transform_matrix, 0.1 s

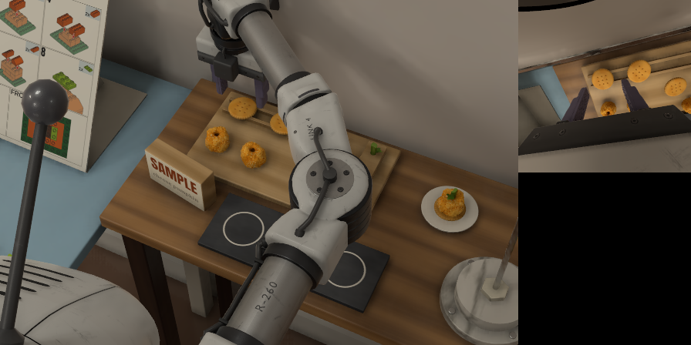R 828 307 847, 7 1 -100, 12 -99 0, 60. Camera 88 -256 1840, 50 36 -79, 56 -83 -3
matrix: 0.990 0.123 0.065 0.828 0.123 -0.992 0.006 0.307 0.065 0.002 -0.998 0.847; gripper: 0.060

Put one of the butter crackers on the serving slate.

matrix: 0.989 0.123 0.076 0.832 0.123 -0.992 0.008 0.310 0.076 0.001 -0.997 0.845
